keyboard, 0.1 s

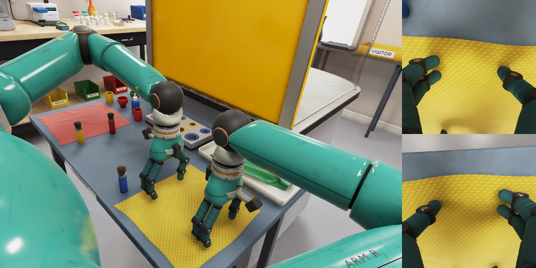R 70 446 379, 0 100 -1, -70 0 -71, 77, tips 0 -47 146, 12 47 147, -12 47 147. L -58 446 504, 0 100 -1, 70 1 72, 78, tips 0 48 146, 12 -47 147, -12 -47 147. Base. Camera 470, 3 50 86, 100 -7 0

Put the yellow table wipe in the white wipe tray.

R> f2 L> f2
